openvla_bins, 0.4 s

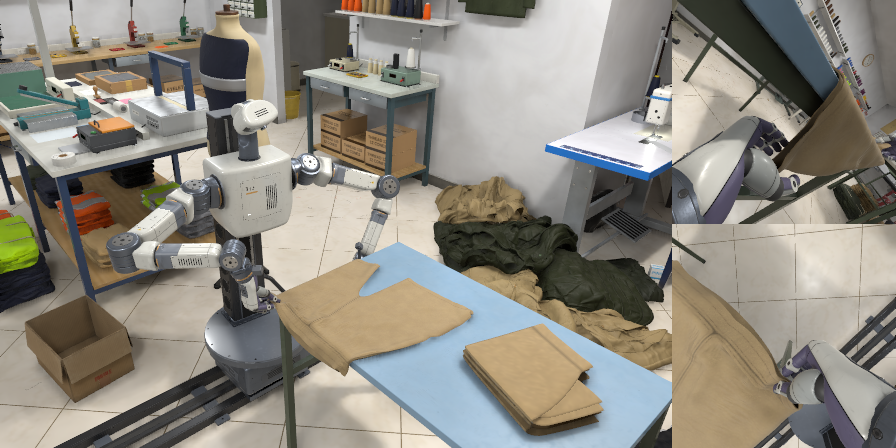R -188 245 1667, 67 27 69, -29 95 -10, 0, tips 16 41 126, 23 53 127, 4 49 125, -13 47 122, -28 49 110. L 33 255 1967, -72 40 -57, -69 -33 64, 45, tips 15 -17 124, 21 -76 125, 4 -76 125, -13 -77 121, -27 -79 109. Base. Camera 1725, 0 -89 -46

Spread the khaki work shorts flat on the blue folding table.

128 128 128 128 128 128 0 128 128 128 128 128 128 128 128 128 128 128 128 128 128 128 126 129 126 128 128 129 114 128 126 128 128 130 128 128 130 128 128 130 128 128 130 128 128 128 128
